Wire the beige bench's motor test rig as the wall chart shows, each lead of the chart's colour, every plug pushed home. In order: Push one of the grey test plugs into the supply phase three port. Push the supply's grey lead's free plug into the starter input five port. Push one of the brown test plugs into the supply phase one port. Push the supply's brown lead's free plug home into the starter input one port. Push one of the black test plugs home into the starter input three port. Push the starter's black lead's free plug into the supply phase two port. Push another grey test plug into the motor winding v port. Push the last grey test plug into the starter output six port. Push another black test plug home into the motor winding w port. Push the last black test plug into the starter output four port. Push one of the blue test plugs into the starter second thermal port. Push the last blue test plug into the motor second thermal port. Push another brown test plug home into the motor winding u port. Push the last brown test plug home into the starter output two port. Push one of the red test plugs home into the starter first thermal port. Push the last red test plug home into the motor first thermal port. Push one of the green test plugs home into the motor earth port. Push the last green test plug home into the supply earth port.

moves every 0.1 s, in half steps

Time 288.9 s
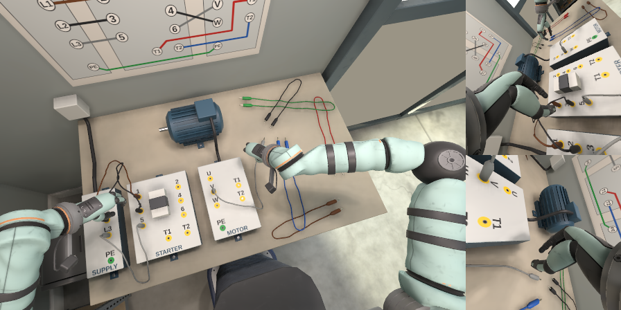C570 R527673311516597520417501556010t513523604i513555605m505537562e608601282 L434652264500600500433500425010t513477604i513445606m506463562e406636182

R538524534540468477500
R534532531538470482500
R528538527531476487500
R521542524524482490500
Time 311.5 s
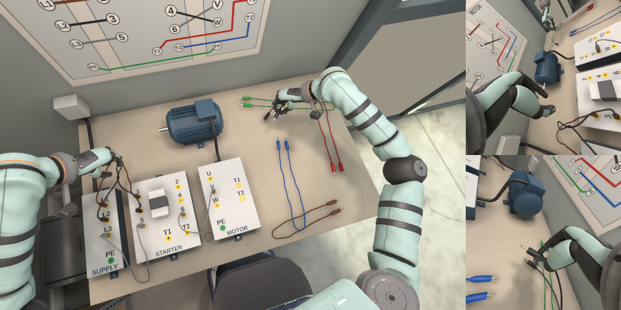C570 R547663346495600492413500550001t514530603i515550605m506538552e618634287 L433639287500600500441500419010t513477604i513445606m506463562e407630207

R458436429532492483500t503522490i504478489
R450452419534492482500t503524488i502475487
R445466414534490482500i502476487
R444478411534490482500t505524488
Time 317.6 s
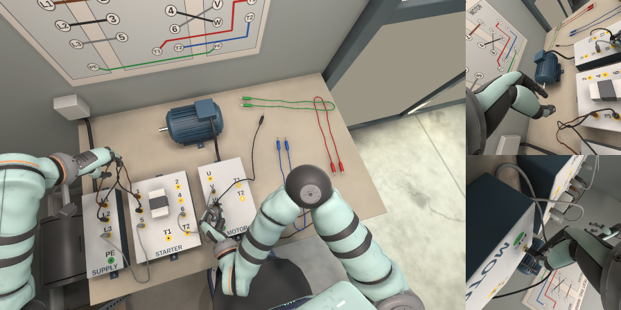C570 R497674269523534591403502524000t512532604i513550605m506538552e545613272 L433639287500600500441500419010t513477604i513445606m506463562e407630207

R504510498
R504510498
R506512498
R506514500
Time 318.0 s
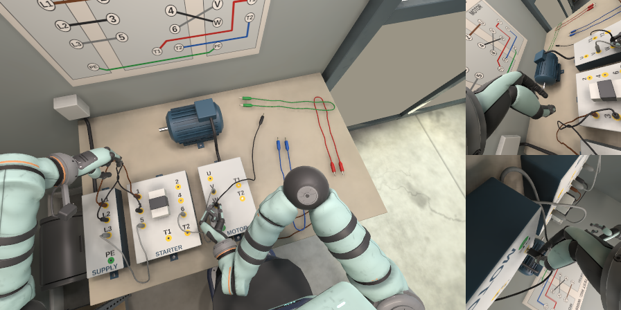C570 R497675269523534591403502524000t511532604i513550605m506538552e544615272 L433639287500600500441500419010t513477604i513445606m506463562e407630207

R506516500
R506516500
hold
R507508501
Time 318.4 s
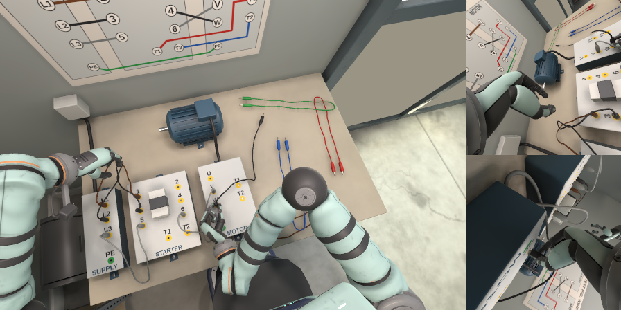C570 R497676269523534591403501524000t507533603i513550605m506538552e544615272 L433639287500600500441500419010t513477604i513445606m506463562e407631207

R507502501
hold
R506502500
hold
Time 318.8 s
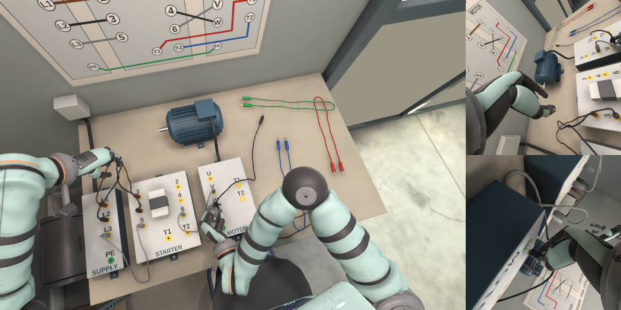C570 R497676269523534591403502524000t508533603i513550605m506538552e544615272 L433639287500600500441500419010t513477604i513445606m506463562e407631207

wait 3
Rt510536478
R506500500t509532482i508466479m500500501
R506498500t506515493i503481491m500498503
R506498500t504496500i500500499m500497506
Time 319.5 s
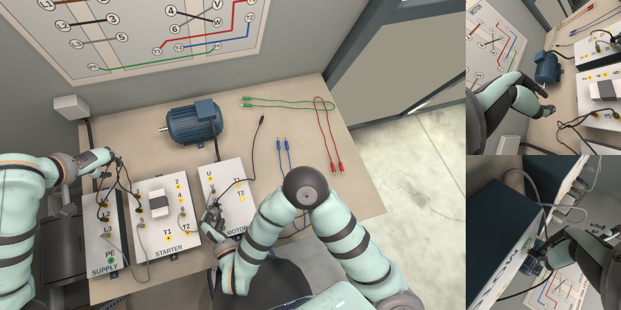C570 R497675269523534591403502524000t510532603i520550606m506537554e544615272 L433639287500600500441500419010t513477604i513445606m506463562e407630207

Rt503490501i498506500m499499508
Rt503489501i492507500m499500507
Rt502491501i495507500
Rt501496501i498503500m500500502
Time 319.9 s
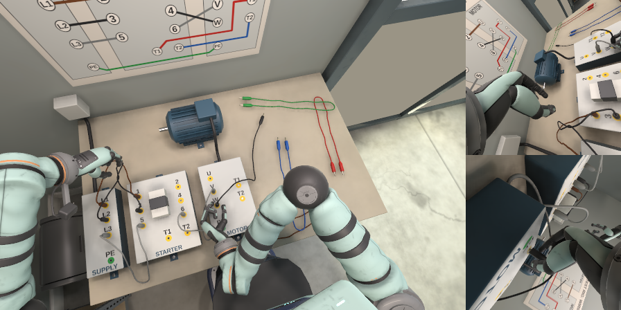C570 R498676269523535591403502524013t513521604i513557605m505536562e545615272 L433639288500600500441500419010t513477604i513445606m506463562e407630207

Rt499500500i499500500m500500501
Rt500501500
hold
Rt500501500
hold
R503496497
R500488485498500501500
R496480474494500502500e497506499
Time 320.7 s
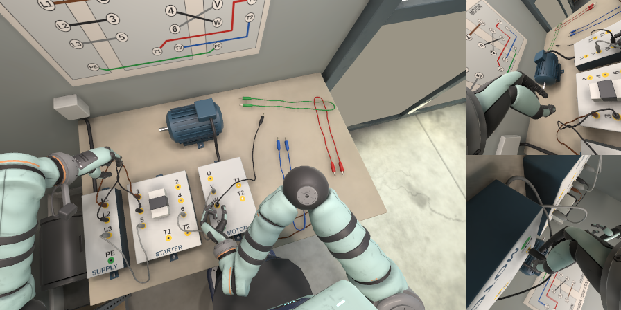C570 R498675268523535591403503524012t513522605i513557605m505536562e544614271 L433639288500600500441500419010t513477604i513445606m506463562e407630207

R496476474479500506500e523516525
R499472481461500511500e549526547
R503468490450500514500e569536558
R503468497443500515500e577544557
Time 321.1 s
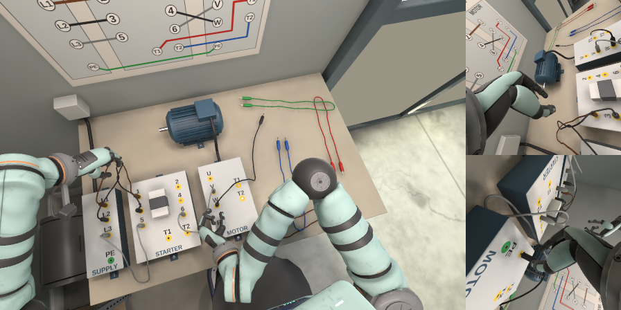C570 R496670263520559578403502524012t513522605i513557605m505536562e553618279 L433639287500600500441500419010t513477604i513445606m506463562e407631207

R503466501444500516500e580548552
R504466505444500516500
R507470508443500515500
R510472513443500515500
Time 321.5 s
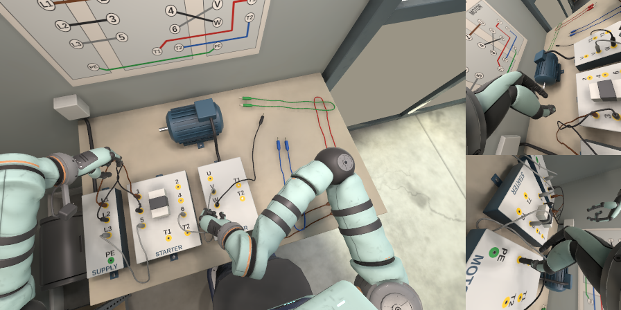C570 R497664263512589544403501523012t513522605i513557605m505536562e570627288 L433639287500600500441500419010t513477604i513445606m506463562e407630207

R515478520444500516500
R519484525448500515500e569570515
R524490527457500511500
R523492525471500508500
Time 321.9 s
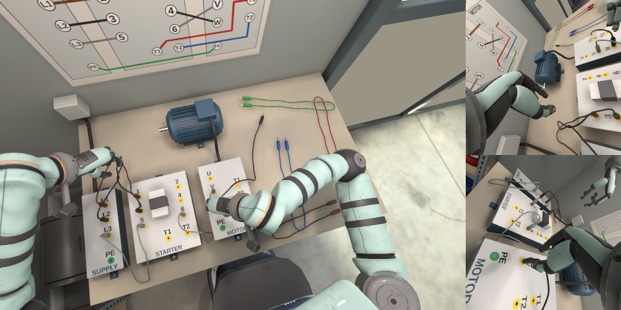C570 R500661268502600507403500522012t513522605i513557605m505536562e585640292 L433639288500600500441500419010t513477604i513445606m506463562e407630207

R514496514484500504500
hold
hold
hold
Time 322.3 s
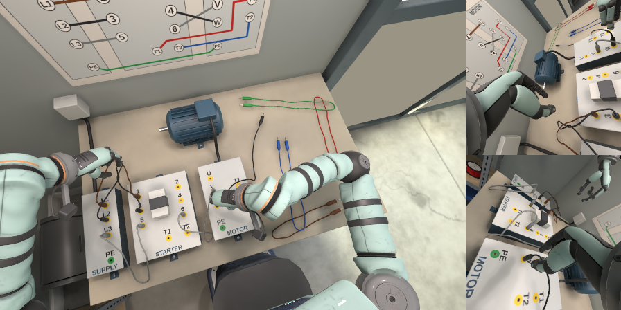C570 R501661269500600500403500522012t513522605i513557605m505536562e588642292 L433639287500600500441500419010t513477604i513445606m506463562e407630207

hold
hold
Rt503501500i500503500m500500501
R502496499t523512498i499520500m500501512
Rt539528487i502542493m498525539
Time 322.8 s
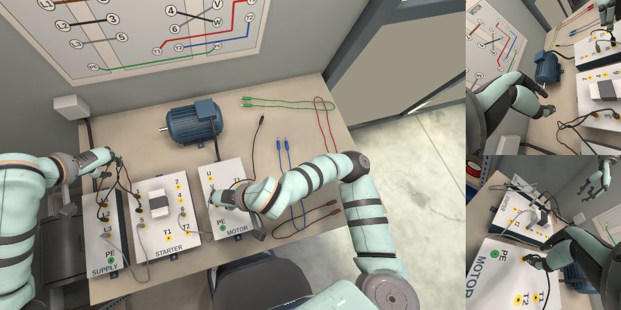C570 R501661269500600500403500523012t525527605i512567606m505536569e588642292 L433639287500600500441500419010t513477604i513445606m506463562e407630207

Rt540543473i504552482m497569538
Rt520551463i507544477m499586514
Rt499542467i508525482m501569490
Rt488528478i507511490
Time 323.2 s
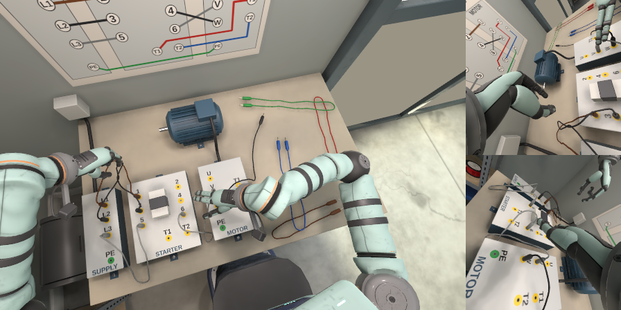C570 R501661269500600500403500522026t555580567i520617585m503620594e588642292 L433639287500600500441500419010t513477604i513445606m506463562e407630207

Rt490511492i504498502m501508494
Rt499497504i500468516m500485509
Rt498486514i496429505m500437512
Rt491477519i495422471m500413481
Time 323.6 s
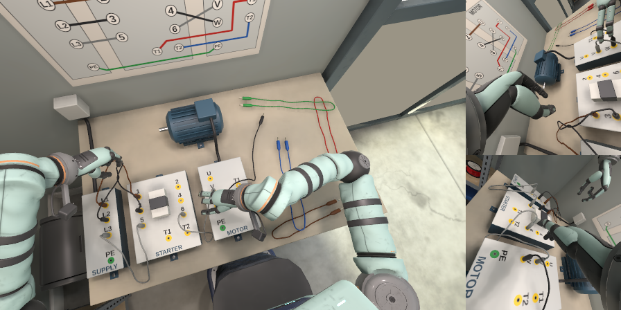C570 R501661269500600500403500522000t549578572i519569599m504586606e588642292 L433639287500600500441500419010t513477604i513445606m506463562e407630207

Rt480475517i497448455m501430453
hold
Rt488489506
Rt496495502i500500495
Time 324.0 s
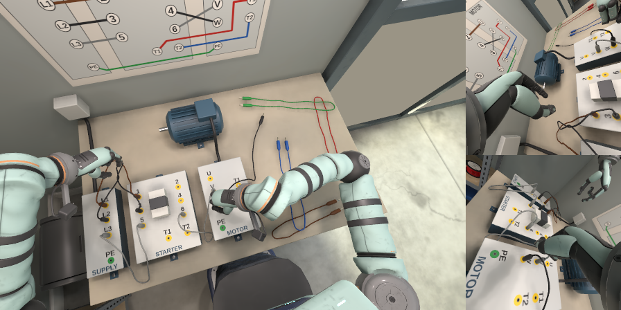C570 R501661269500600500403500522000t530557585i518535555m505534556e588642292 L433639287500600500441500419010t513477604i513445606m506463562e407630207

Rt499497502m500500497
R503510497t499498500
R503530497
R502544499
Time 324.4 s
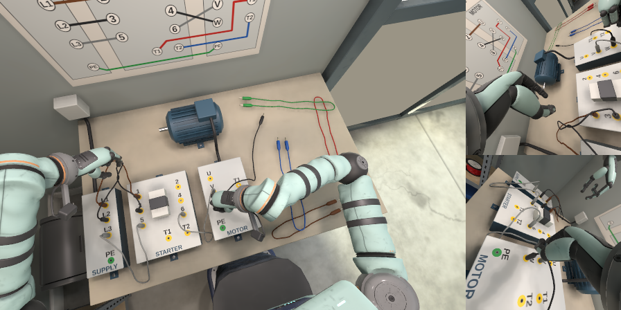C570 R501666269500600500403500522000t529555586i517535553m505534554e589645292 L433639287500600500441500419010t513477604i513445606m506463562e407630207

R502546499
R502540499
R501532497
R503526497e500532494
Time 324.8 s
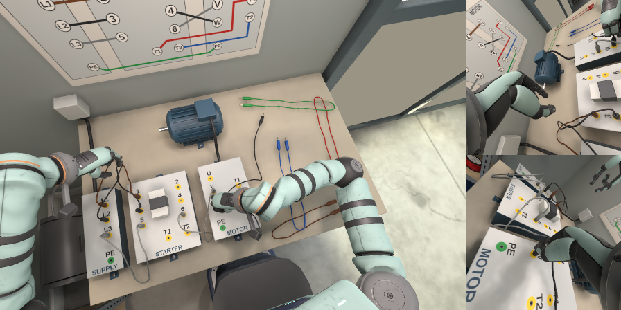C570 R501674270500600500403500523000t529555586i517535553m505534553e590652291 L433639287500600500441500419010t513477604i513445606m506463562e407630207

R502520495
R500516496
R500516496
R500518494i500501500
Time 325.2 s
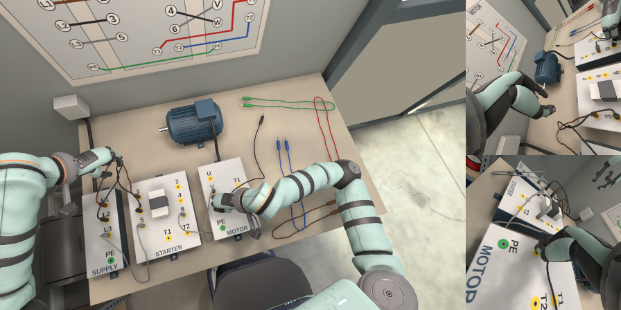C570 R501677270499600500403499523000t529555586i517535553m505534553e590656290 L433639287500600500441500419010t513477604i513445606m506463562e407630207

R500520494
R502524495
R502530495i500501501
R500532496m499500501
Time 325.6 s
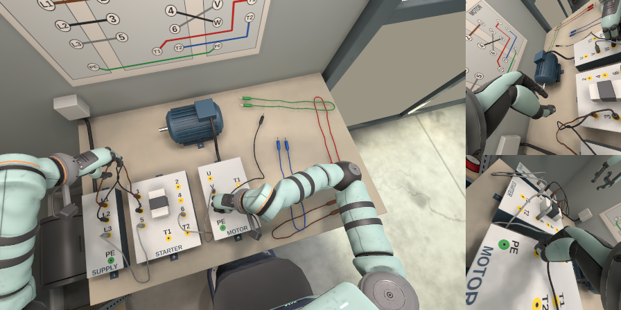C570 R501677270497600500403497523000t529555586i517535552m505534553e591657290 L433639287500600500441500419010t513477604i513445606m506463562e407631207

Ri500501502
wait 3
Ri500501503
hold
hold
R502530499
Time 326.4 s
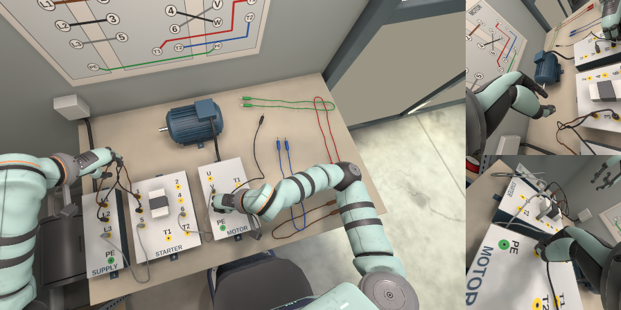C570 R501677270496600500403496523000t529555586i517535553m504534554e591658290 L433639287500600500441500419010t513477604i513445606m506463562e407631207

R503530503
Ri500501503
R502524499501500493500
hold
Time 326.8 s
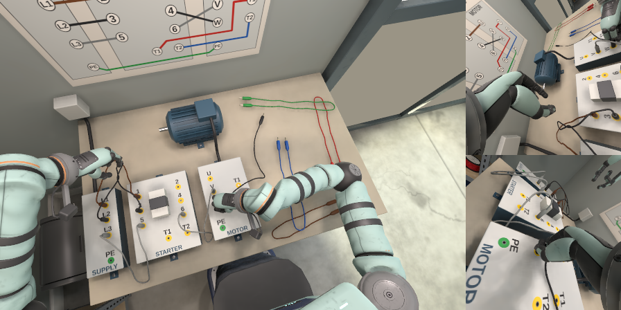C570 R501678270497600500403497523000t529555586i517535553m504534554e591658289 L433639287500600500441500419010t513477604i513445606m506463562e407631207

R500524500m500501500
hold
hold
R502506499
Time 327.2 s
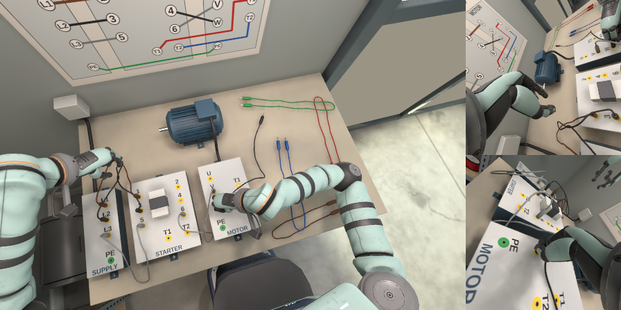C570 R501678270497600500403497523000t529555586i517535553m504535554e591658289 L433639287500600500441500419010t513477604i513445606m506463562e407631207

R502488499m500500501
R499462498m500499500
R500438496
R502428495i501500500
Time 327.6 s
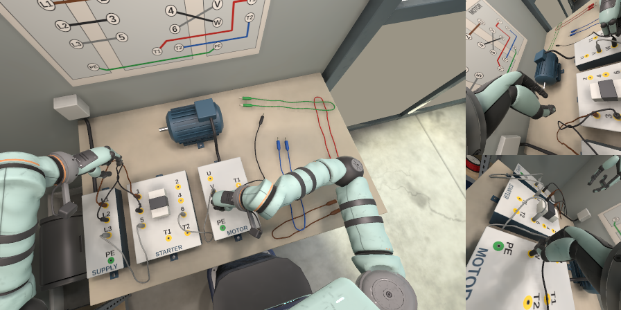C570 R501671271499600500403499523000t529555586i517536555m504534554e590650291 L433639288500600500441500419010t513477604i513445606m506463562e407630207

R503432497i500500499e491454504
R504458498e494478500
hold
R502496499i500499499
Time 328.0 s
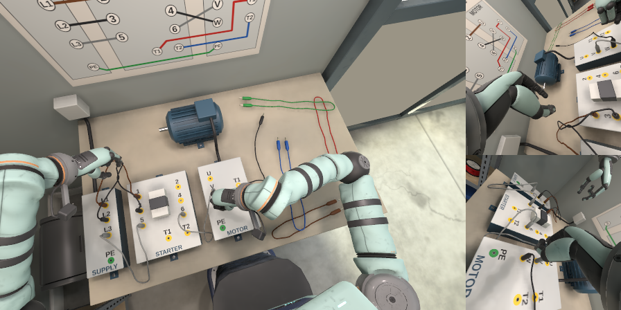C570 R501662270500600500403500523000t529555586i517536555m504534554e588643292 L433639287500600500441500419010t513477604i513445606m506463562e407630207

hold
hold
hold
Rt500499501i500498502
Rt499488510i500496521m500500501
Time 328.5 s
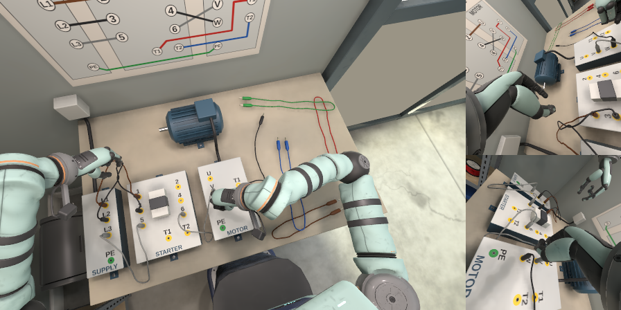C570 R501662270500600500403500523000t529554587i517534555m504534554e588643292 L433639287500600500441500419010t513477604i513445606m506463562e407630207

Rt495467519i499510543m501501504
Rt487446518i498543549m501502506
Rt485448509i496555533m501501505
Rt488463500i496545509m500502505
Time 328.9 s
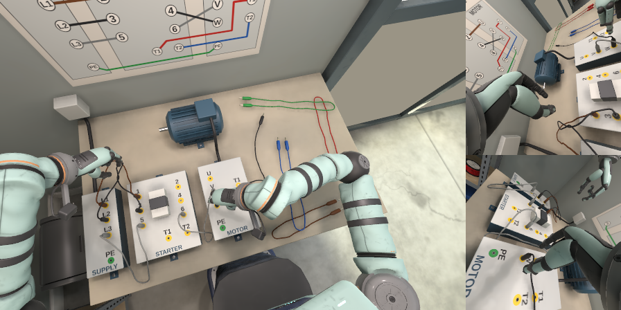C570 R501662270500600500403500523040t517502607i515575607m505535559e588643292 L433639287500600500441500419010t513477604i513445606m506463562e407630207

Rt493481496i497523497
hold
Rm500501501
hold
hold
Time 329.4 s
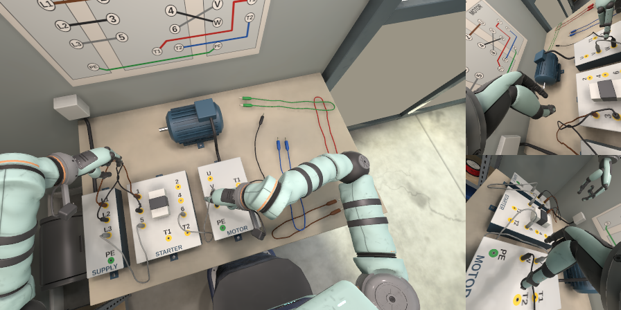C570 R501662270500600500403500523060t513490603i513587604m505537562e588643292 L433639287500600500441500419010t513477604i513445606m506463562e407630207

hold
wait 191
R518486506t500508501i500497501
R531472513t500513501i500491501
R546466518t500516501i500488501
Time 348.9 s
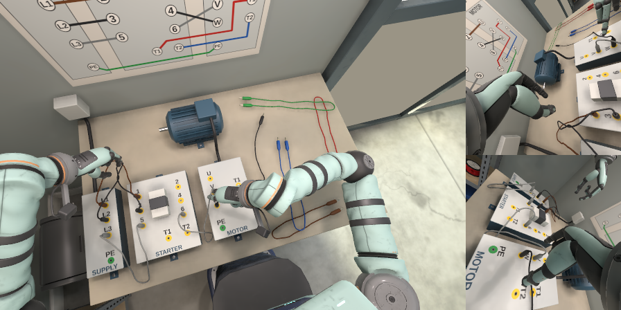C570 R504659272500600500403500523052t513496604i513584605m505537562e592641292 L433639287500600500441500419010t513477604i513445606m506463562e407630207

R560464525t500513500i500489500
R577470535t500512500i500491499
R591476543t500514500i500490500e589508485
R601484545t500514500i500489500
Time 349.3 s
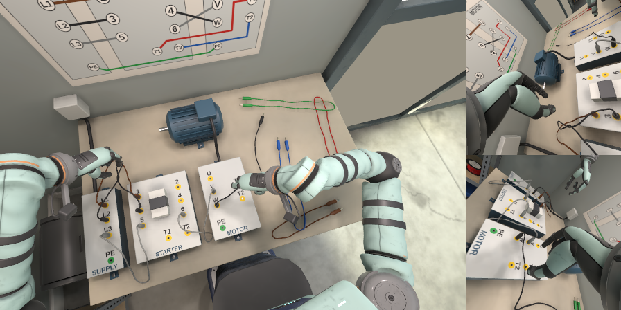C570 R520653280499600500403499523029t513512604i513570605m505537562e609640290 L433639287500600500441500419010t513477604i513445606m506463562e407630207

R606492547i500488500
R607494549t500505500i500491500
R604496548t500508498i501489498m500500499e588516455
R604498548t500499500i500498500m500500501e578518453
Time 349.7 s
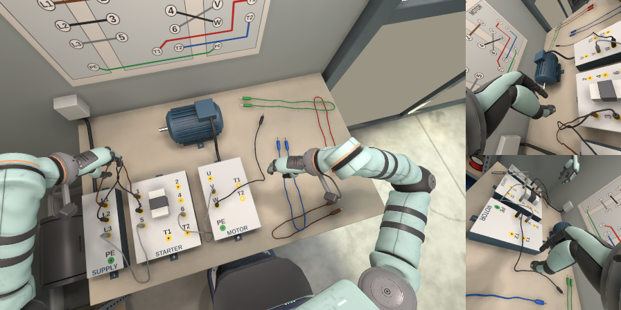C570 R543652290499600500403499523013t513522604i513558605m505537562e631642281 L433639287500600500441500419010t513477604i513445606m506463562e407631207

R601498547t500502499i500496499m500500501
R591498543t501516495i502483495m500500499
R577498535t500500501i500499500m499500500
R545498520t501507499i501494499m500500499
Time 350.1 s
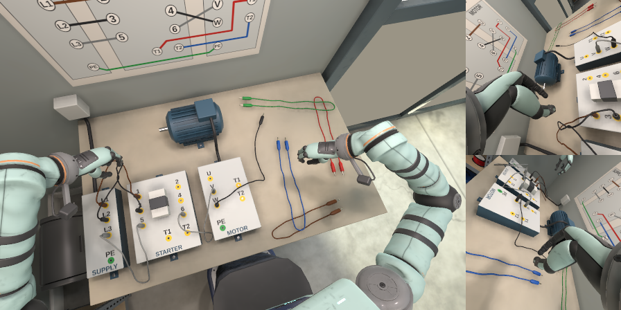C570 R563652300499600500403499523000t513531602i514546603m505537562e645643271 L433639287500600500441500419010t513477604i513445606m506463562e407631207

R515498505t499492503i498509503m500500501
hold
Ri499506501
hold
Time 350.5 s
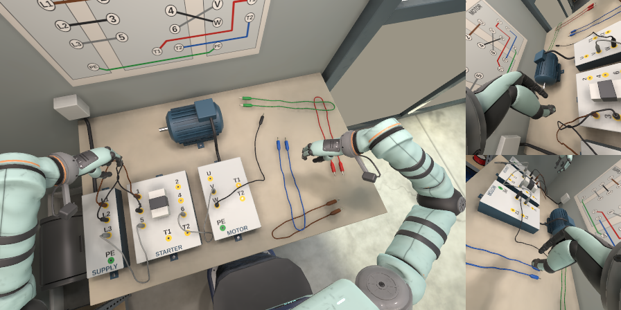C570 R564652301500600500403500523009t512524605i513554605m505537563e645643270 L433639288500600500441500419010t513477604i513445606m506463562e407631207

Rt500499500i500501500
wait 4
R499498498
hold
hold
R501496497 L501494497
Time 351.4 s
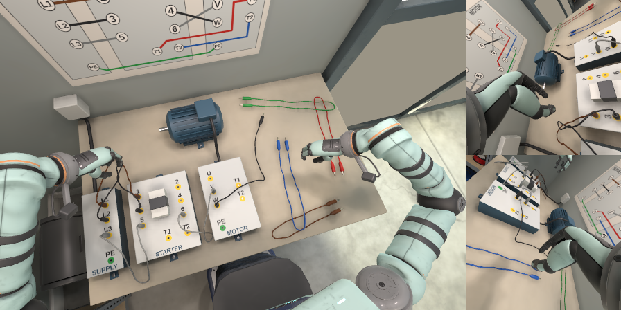C570 R564652301500600500403500523010t512523605i513555605m505537563e645643270 L433639287500600500441500419010t513477604i513445606m506463562e407631207

R500484496e502476495 L500482496e502486499
R502466495503500501500e508442484 L502464495502500499500e507466495
R502450495e507426480 L503448492e509454496
R501444493e500426485 L501444493e511450500
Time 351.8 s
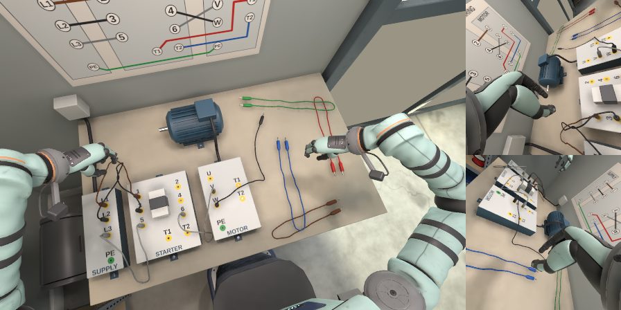C570 R564644300499600501403499523010t512523605i513555605m505537563e647631267 L433630287500600501441501419010t513477604i513445606m506463562e408624206

R501450497e496440491 L501452497e512454504
R501458502e497448493 L501458502e512458504
R500464504e495454493 L500466504e510462503
R501474502e495460493 L499476503e509468501
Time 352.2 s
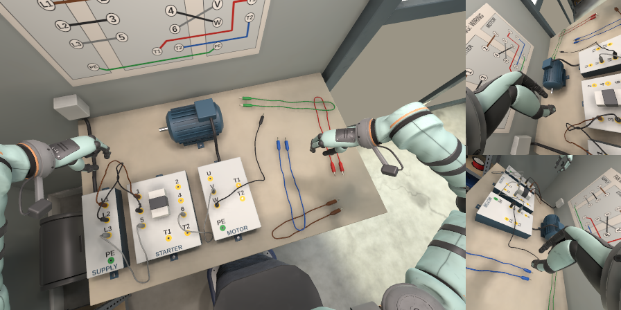C570 R564635301499600501403499523010t512523605i513555605m505537563e647618264 L433622287500600501441501419010t513477604i513445606m506463562e410613206

R500488500497500499500e498474494 L500490500e504482500
hold
R499500498500500500500 L500500500498498501500
R500498500
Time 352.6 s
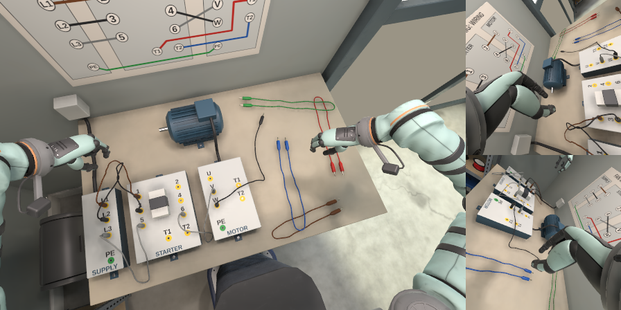C570 R564635301500600500403500523010t512523605i513555605m505537563e647615263 L433622288500600500441500419010t513477604i513445606m506463562e411611206

hold
L502496495
R495504504 L501504487
R487518516 L502518478
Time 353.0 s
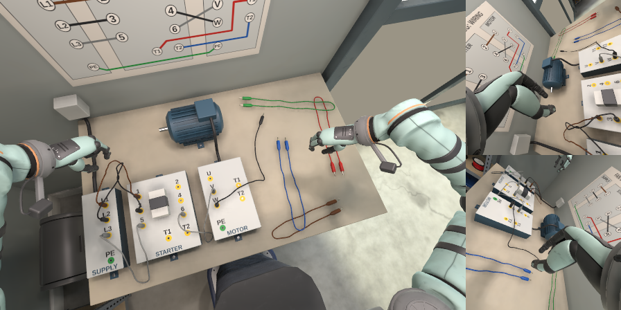C570 R563636302500600500403500523010t512523605i513555605m505537563e646616264 L433623286500600500442500419010t513477604i513445606m506463562e411611205

R479530528504500500500 L501530471500502500500
R474538537510502498500 L502538467500504500500
R470548543519502494500 L500548459500506500500
R464554549527504493500 L501558450500508500500
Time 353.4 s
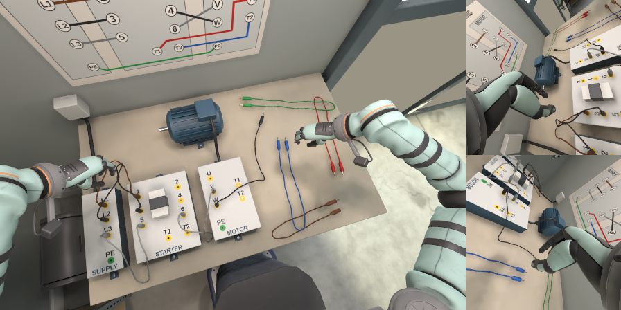C570 R557646312503599510403500524010t512523605i513555605m505537563e641622269 L433634279500600500439500421010t513477604i513445606m506463562e407615195

R461560553534506493500 L503564443500510500500
R458564556537506491500 L504568442500512500500
R458564556541504490500 L502564447500510500500
R456564557541504490500 L501554454
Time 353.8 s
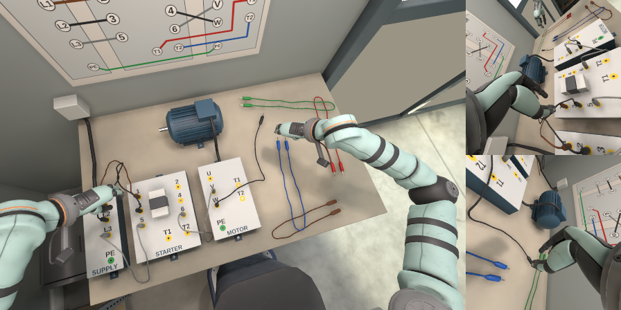C570 R548661326510593536404500527010t512523605i513555605m505537563e632633273 L434649267499600501433500426010t513477604i513445606m506463562e405617181

R457564559541506490500 L503532471
R458562560540506488500
R458556560537504489500
R461550559533504491500
